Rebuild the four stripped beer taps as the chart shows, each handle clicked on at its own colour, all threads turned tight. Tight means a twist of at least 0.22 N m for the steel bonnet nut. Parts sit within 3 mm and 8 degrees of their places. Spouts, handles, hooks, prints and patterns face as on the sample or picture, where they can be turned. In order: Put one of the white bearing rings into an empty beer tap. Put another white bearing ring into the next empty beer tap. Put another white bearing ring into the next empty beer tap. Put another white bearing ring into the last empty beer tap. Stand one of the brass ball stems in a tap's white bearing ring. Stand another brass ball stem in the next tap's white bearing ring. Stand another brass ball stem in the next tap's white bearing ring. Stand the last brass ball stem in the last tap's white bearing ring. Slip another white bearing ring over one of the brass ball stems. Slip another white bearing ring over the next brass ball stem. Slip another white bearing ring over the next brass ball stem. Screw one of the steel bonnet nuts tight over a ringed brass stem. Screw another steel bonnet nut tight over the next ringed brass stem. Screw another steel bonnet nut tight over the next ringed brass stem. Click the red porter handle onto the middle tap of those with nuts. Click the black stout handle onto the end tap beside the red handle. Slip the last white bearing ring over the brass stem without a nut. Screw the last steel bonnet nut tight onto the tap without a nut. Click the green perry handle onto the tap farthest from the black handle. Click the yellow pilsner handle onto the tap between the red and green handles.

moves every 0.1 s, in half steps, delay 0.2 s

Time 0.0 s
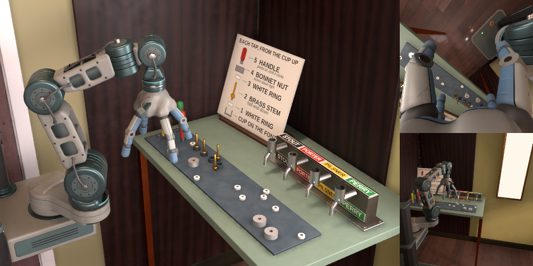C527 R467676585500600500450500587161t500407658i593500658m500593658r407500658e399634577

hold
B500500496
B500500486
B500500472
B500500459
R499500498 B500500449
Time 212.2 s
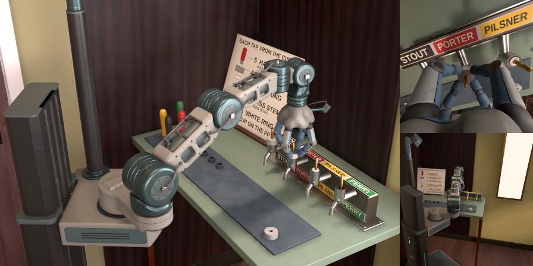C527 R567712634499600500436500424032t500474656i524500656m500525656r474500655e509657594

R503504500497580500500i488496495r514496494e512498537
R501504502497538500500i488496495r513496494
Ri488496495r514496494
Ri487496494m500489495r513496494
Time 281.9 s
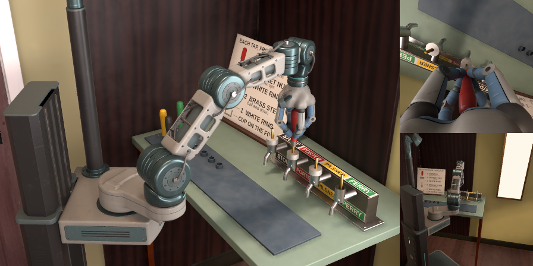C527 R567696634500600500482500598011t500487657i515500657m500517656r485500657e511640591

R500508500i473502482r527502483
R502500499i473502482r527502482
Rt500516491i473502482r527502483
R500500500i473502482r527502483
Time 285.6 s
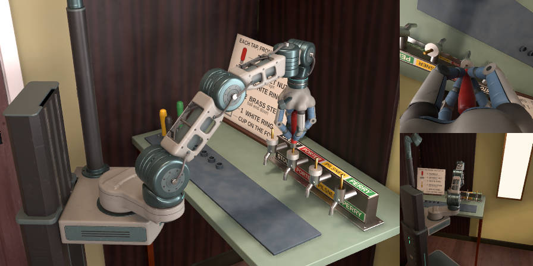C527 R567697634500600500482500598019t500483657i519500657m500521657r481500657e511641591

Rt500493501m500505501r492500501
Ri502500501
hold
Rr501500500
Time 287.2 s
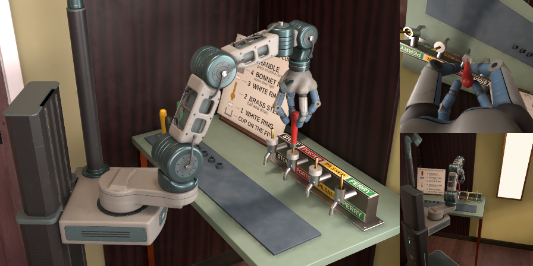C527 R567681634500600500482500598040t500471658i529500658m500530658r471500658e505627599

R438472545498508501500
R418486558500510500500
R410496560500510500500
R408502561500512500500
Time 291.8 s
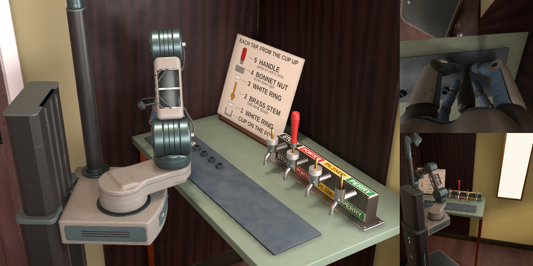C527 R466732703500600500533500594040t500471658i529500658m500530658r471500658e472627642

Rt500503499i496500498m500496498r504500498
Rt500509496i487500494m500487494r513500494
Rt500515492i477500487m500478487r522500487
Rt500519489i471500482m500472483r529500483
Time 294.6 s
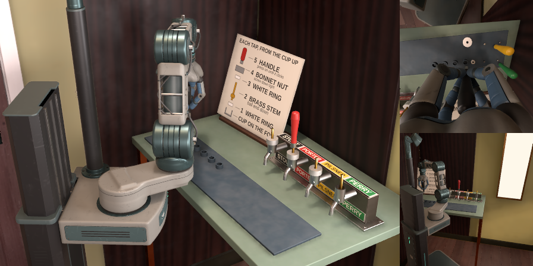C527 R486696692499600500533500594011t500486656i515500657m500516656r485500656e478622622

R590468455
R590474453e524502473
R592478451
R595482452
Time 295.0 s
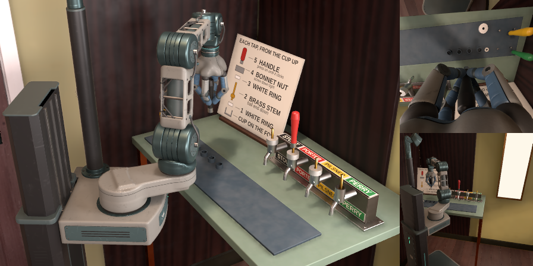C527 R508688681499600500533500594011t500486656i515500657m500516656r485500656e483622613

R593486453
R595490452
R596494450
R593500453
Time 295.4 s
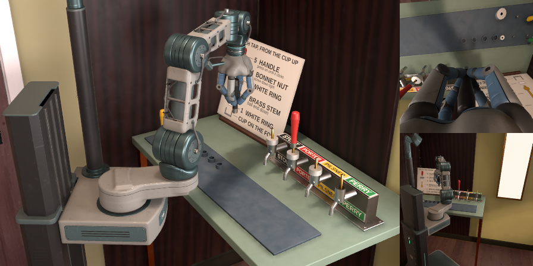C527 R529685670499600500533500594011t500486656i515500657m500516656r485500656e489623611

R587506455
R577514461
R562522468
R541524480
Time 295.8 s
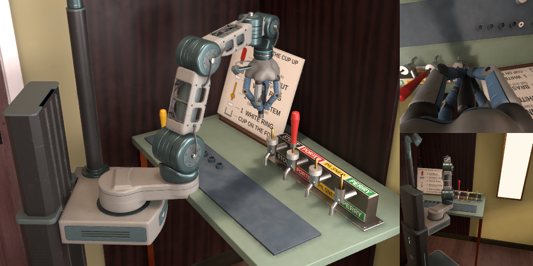C527 R548686660499600500533501594011t500486656i515500657m500516656r485500656e497625610

R518522491
R504518499500500497500
hold
hold
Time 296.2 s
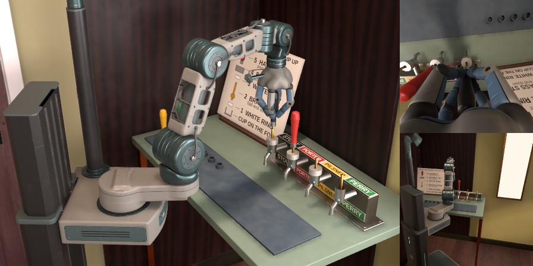C527 R554691658499600500533500594011t500486656i515500657m500516656r485500656e500626610

hold
R499500498
R499502498
R500506500
R500508500
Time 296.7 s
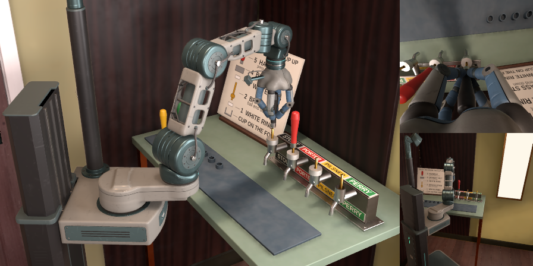C527 R554691658500600500533500594011t500486656i515500657m500516656r485500656e500626610

R500508500
R500508500
R500510500
R500510500
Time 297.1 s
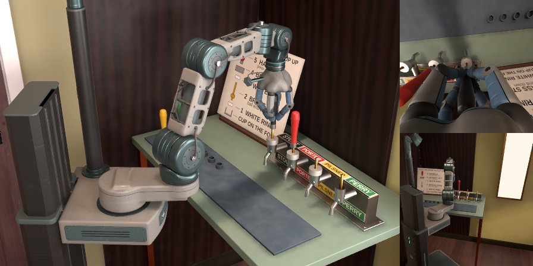C527 R554693658500600500533500594011t500486656i515500657m500516656r485500656e500626610

R500508500
R500508500
R500508500
R500508500
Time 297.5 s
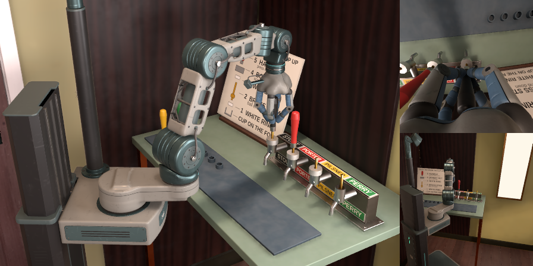C527 R554695658500600500533500594011t500486656i515500657m500516656r485500656e500626610

R500508500
R500510500t500516491r528500482
R500508500
R500500500
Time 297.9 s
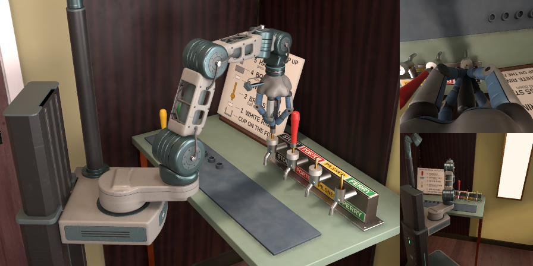C527 R554697658500600500533500594011t500486656i515500657m500516656r485500656e500626610

hold
hold
hold
hold
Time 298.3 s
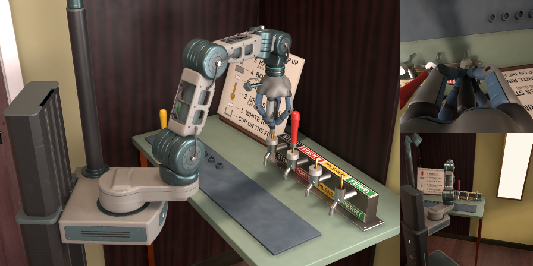C527 R554697658500600500533500594011t500486656i515500657m500516656r485500656e500626610

hold
R502498499
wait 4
Rt500508496i486500492m500486493r515500492
R500496500t500501500i501500500m500501500r501500500
Rt500498500i502500500m500502500r498500500
Rt500496500i504500500m500504500r496500500
Rt500490500i510500500m500509500r490500500
R500500500t500488500i511500500m500510500r490500500
Rt500492500i508500500m500507500
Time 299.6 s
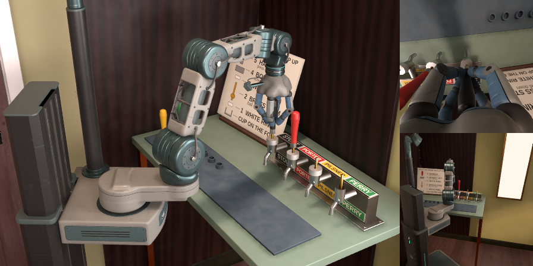C527 R554696658500600500533500594017t500483657i518500657m500519657r482500657e500626610

Rt500497500
hold
Rt500500501m500500501
hold
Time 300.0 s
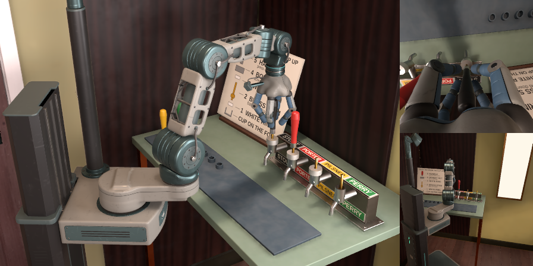C527 R554696658500600500533500594036t500473657i527500657m500527657r472500657e500626610

R500498500
R500492500
R500484500
R499468498
R500446500
R502430499
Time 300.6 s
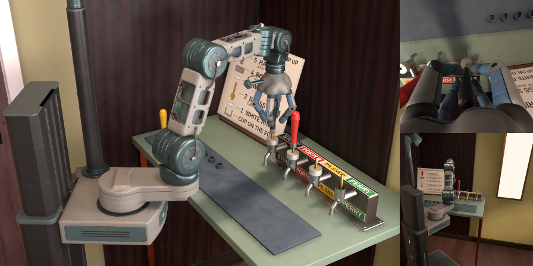C527 R554694658500600500533500594036t500473658i527500657m500527658r472500657e500626610

R500424500
R500430500
R500446500
R500468500
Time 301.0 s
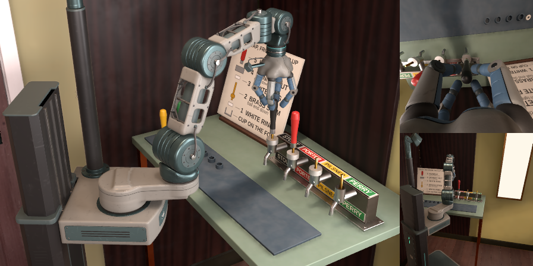C527 R554679658500600500533500594036t500473658i527500657m500527658r472500657e499626611

R500486500
hold
hold
hold
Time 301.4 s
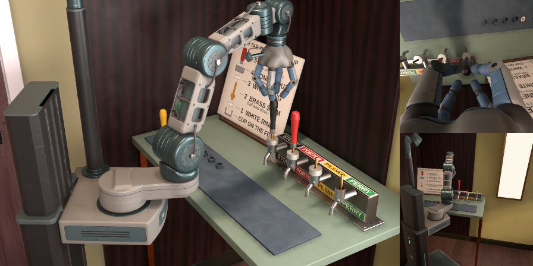C527 R554673658500600500533500594036t500473658i527500657m500527658r472500657e500626613

Rt500497501i505500502m500503501r495500502
Rt500481505i524500506m500519505r476500506
Rt500459505i555500503m500543505r445500503
Rt500444500i581500487m500558500r419500487
Rt500454496i568500483m500551495r433500483
Rt500471494i543500482r458500482
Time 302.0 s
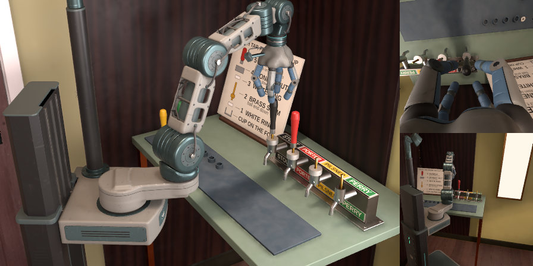C527 R554673658500600500533500594087t500446663i559500663m500552663r440500663e500626613

Rr482500489
Ri512500491r487500491
Ri510500492
R500498500t500512500m500488500r492500494
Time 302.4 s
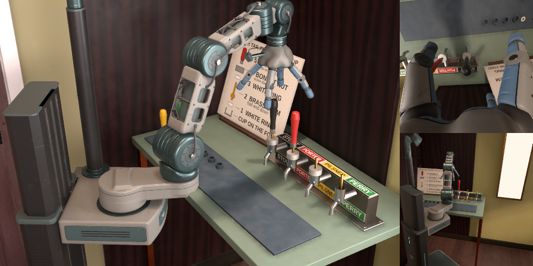C527 R554673658500600500533500594161t500408658i615500646m500592658r385500645e500626613

R500492500
R495486504500498500500t500511500m500489500
R488484507500494500500t500510499m500490499
R480486514500492500500t500511500m500489500
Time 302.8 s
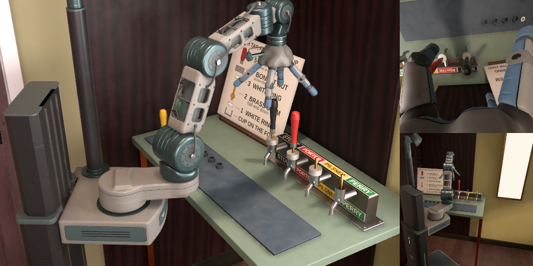C527 R554672658500600500533500594150t500416658i623500639m500585658r377500639e500626613

R472490520500488500500t500511500m500489500
R462498526500484500500t500512500m500489500
R455504531500480500500t500511500m500489500
R454508532500478500500t500511500m500489500
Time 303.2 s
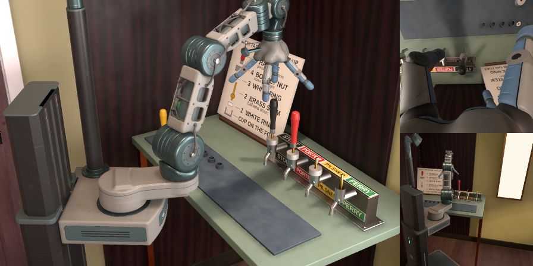C527 R550669660500600500527500596126t500429658i624500639m500573658r376500638e499626614

R452512533501476502500t500512500m500489500
R450514533501474502500t500512500m500489500
R450516533500472500500t500512500m500488500
R452518533500472500500t500512490m500488500
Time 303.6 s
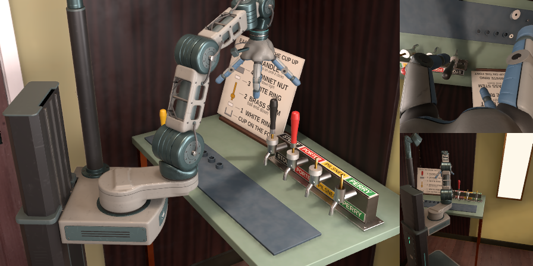C527 R539671668500600500509500600096t500444658i624500639m500559658r376500638e493624615

R454522532500472500500t500512480m500488492
R454524532500470500500t500513472m500487482
R454524532500470500500t500511479m500488475
R454524532500470500500t500511488m500488476
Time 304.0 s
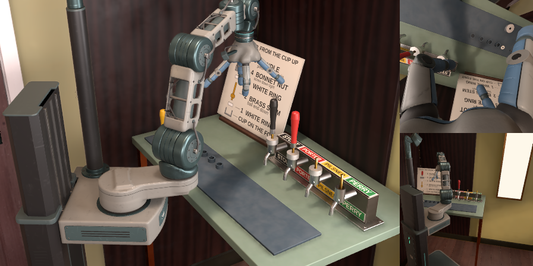C527 R528676675500600500487500599066t500461644i624500639m500545655r376500638e490623615

R454528532500470500500t500510496m500489484
R455530531500470500500t500506499m500490492e483498514
R457532530500468500500t500501499m500501500e481496515
R457532530500468500500t500505497i499500501m500494495r502500501
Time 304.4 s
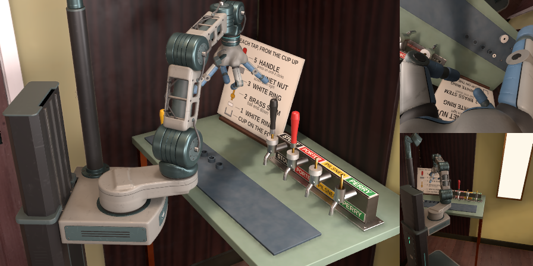C527 R519681682500600500467500595041t500473628i624500639m500532631r376500638e488623617

R459532528500468500500t500501500i501500499m500496499r500500499
R459534528500470500500t500504498i499500501m500491494r502500501
R459538528500470500500t500506495i496500503m500488491r504500504
R460540527500470500500t500501500i500500499m500499500r499500500
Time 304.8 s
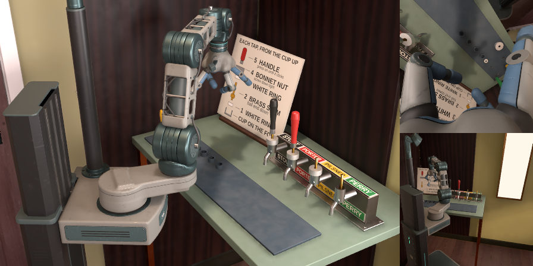C527 R510688688500600500446500584030t500477626i623500639m500526627r377500639e485623621

R463540525500470500500t500497502m500502503
R463542525501470502500t500496503i503500497m500505506
R465544523501470502500i501500499
R468546521502470499500i500500501r499500499
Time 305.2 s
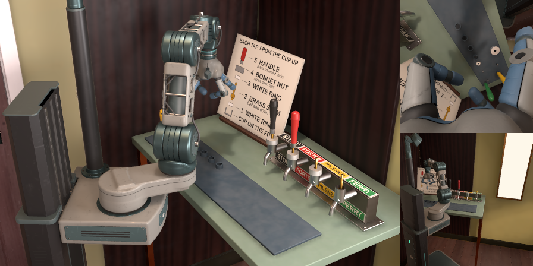C527 R501696694500600499428501569023t500479626i622500639m500520624r377500639e483624625

R471548521502472499500i500500501
R472550520500474500500i501500500
R475552517500474500500
R477554516501474502500
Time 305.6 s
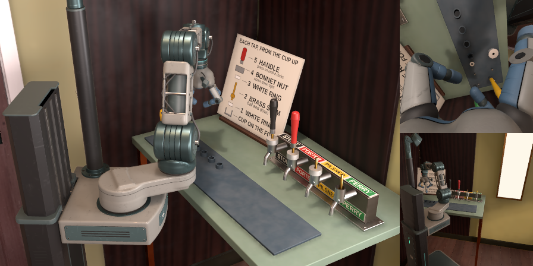C527 R493708700500600500413500549027t500477627i624500638m500523627r376500638e482626631

R482554512501476502500
R486552509500480500500
R489548506500482500500
R493542503502486499500
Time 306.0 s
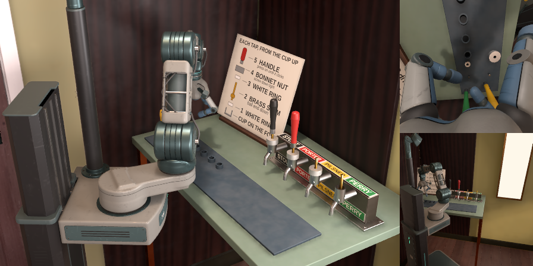C527 R489720703500600499405500532027t500477627i624500638m500523627r376500638e481628637

R497536503502490499500
R498530501500494500500
R498526501
R500520500
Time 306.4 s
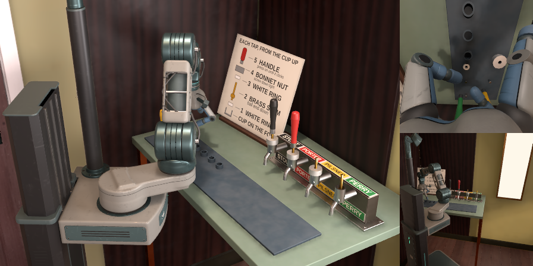C527 R487728704500600500403500523027t500477627i624500638m500523627r376500638e481630640

R499514498
hold
R500502500
hold
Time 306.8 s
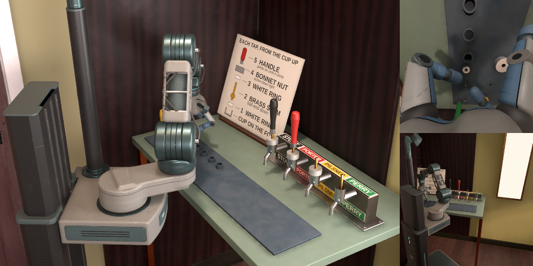C527 R487733704500600499402500522027t500477627i624500638m500523627r376500638e481631642

hold
hold
R500524500498500501500
R500550500497500503500
R500556500496500501500
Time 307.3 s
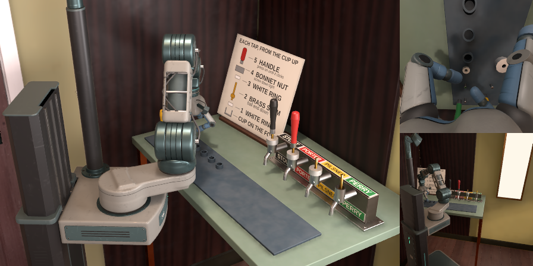C527 R487735704500600499402500522027t500477627i624500638m500523627r376500638e481632643

R499546498
R500534497
R502526499500500500500
R500518500
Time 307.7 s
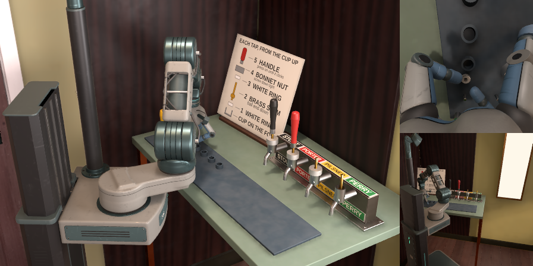C527 R487745704499600497402500522027t500477627i624500638m500523627r376500638e482635648

R500512500r499500499
hold
Ri498500502
Ri497500503
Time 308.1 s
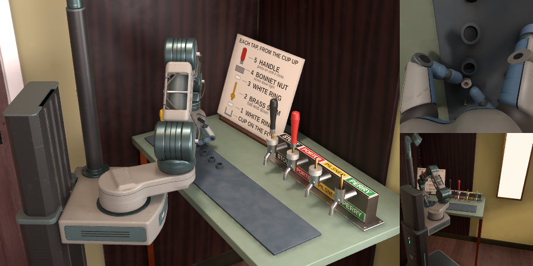C527 R487747704499600497402500522027t500477627i626500636m500523627r373500636e482637650

hold
Rt500505500m500495500r503500503
Ri498500502
Rt500505500m500495500
Rt500501500m500499500
Rt500502499i496500504m500497498r504500504
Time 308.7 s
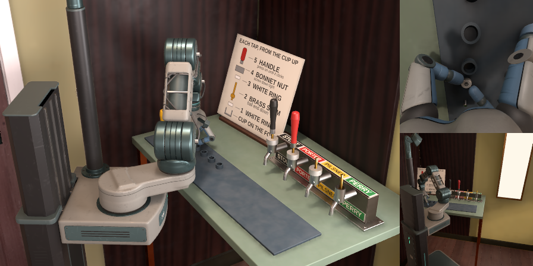C527 R487747704499600497402500522019t500481627i626500636m500519627r374500636e482637650

Rt500503498i493500507m500496497r507500506
Rt500504497m500495496r507500507
Rt500501499m500498499
Rt500501500i493500507
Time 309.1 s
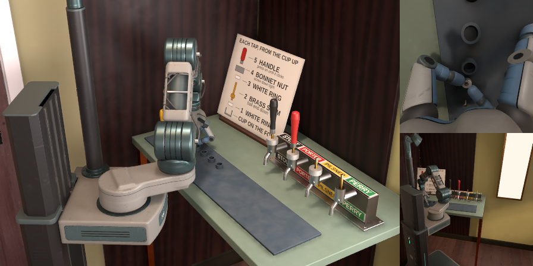C527 R487747704499600497402500522014t500483626i626500636m500516626r374500636e482637650

hold
Rr507500507
Rm500499500
Rr507500507
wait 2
R500506497r507500507
R500502497
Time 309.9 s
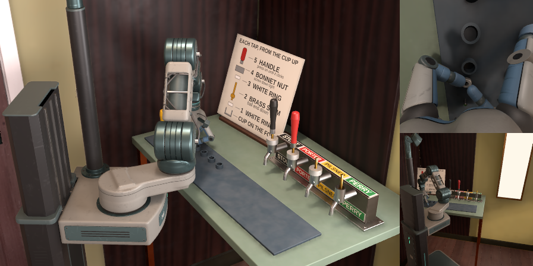C527 R487747704499600497402500522012t500485626i625500637m500515626r376500638e482637650

R499498498t500501500i493500507m500498500r508500506
R499496498i493500507m500498499r508500506
R500492500t500502499i492500506m500497499r507500506
R500488500i492500506m500496498r507500505
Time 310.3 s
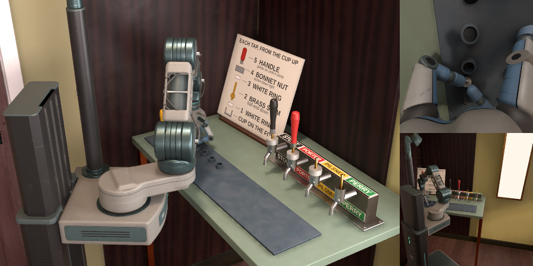C527 R487746704499600497402500522012t500485626i623500639m500515626r379500641e482636649

R500478500t500503498i493500505r507500505
R502466499i493500505m500496497r507500505
R507446492502502499500i493500505r507500505
R513428484504502499500i493500505m500495496r507500505
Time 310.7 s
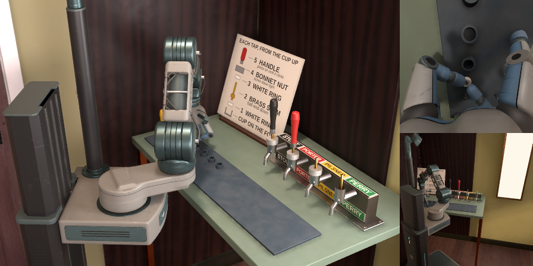C527 R487741704499600497402500522011t500485627i614500646m500515627r388500647e482634647

R525420464504504499500i493500505r507500504
R537420447503508500500i493500504r506500503
R544430431500508500500i493500504
R545442419498508501500i496500502r505500502
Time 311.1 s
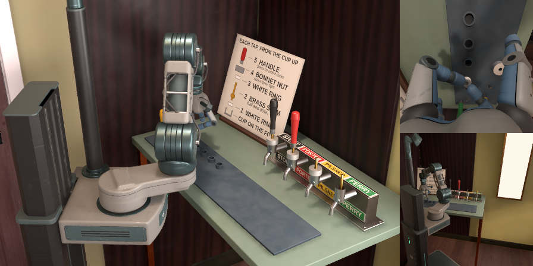C527 R492725697500600501403500526011t500485627i606500652m500515627r396500653e483627632

R545452412498510501500i495500502r505500502
R544458408497510500500
R541466405497510500500
R539470402498510501500i498500501
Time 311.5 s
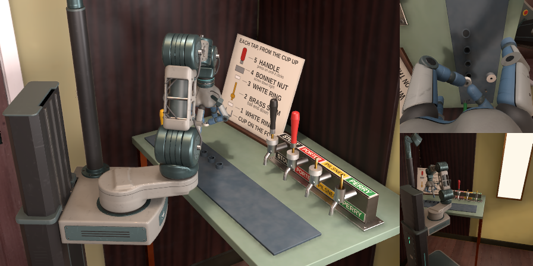C527 R502713678500600501405500532011t500485627i600500655m500515627r401500655e484623613

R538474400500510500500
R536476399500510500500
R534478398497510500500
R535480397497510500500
